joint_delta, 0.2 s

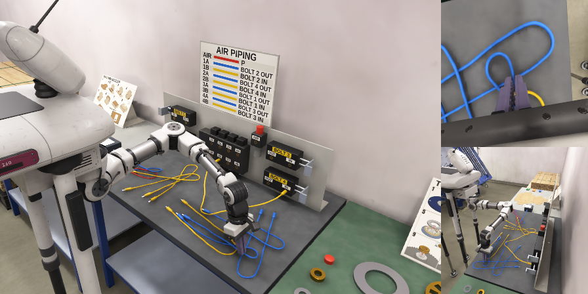R joints -6 97 100 111 -91 -67 -16, 549 -391 877, 0 -20 -98, -100 -2 1, 5. Torso joints 648. Base. Camera -150 -853 1705, 69 57 -46, 65 -76 4

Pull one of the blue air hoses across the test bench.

R503497503498504502499518 B500500500
